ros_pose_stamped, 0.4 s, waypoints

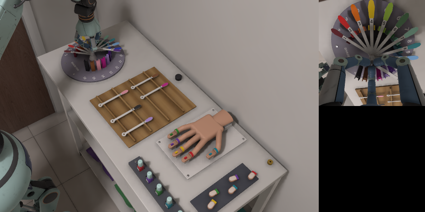R 481 302 867, -2 3 -100, 78 -63 -3, 10, tips 0 -13 133, 11 6 133, -12 6 132. Base. Camera 78 -766 1829, 37 52 -77, 82 -57 0
pose: {position: {x: 0.4811, y: 0.3020, z: 0.8667}, orientation: {x: -0.902, y: -0.432, z: 0.002, w: 0.018}}
gripper: {position: 0.0098}
thumb: {thumb_x: 0.0000, thumb_y: -0.0129, thumb_z: 0.1327}
index: {index_x: 0.0112, index_y: 0.0062, index_z: 0.1327}
middle: {middle_x: -0.0116, middle_y: 0.0062, middle_z: 0.1324}
base: {forward: 0.0000, left: 0.0000, turn_left: 0.000}

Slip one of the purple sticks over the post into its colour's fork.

pose: {position: {x: 0.4811, y: 0.3020, z: 0.8523}, orientation: {x: -0.902, y: -0.432, z: 0.002, w: 0.018}}
gripper: {position: 0.0000}
thumb: {thumb_x: 0.0000, thumb_y: -0.0095, thumb_z: 0.1310}
index: {index_x: 0.0071, index_y: 0.0042, index_z: 0.1308}
middle: {middle_x: -0.0074, middle_y: 0.0044, middle_z: 0.1306}
base: {forward: 0.0000, left: -0.0001, turn_left: 0.000}
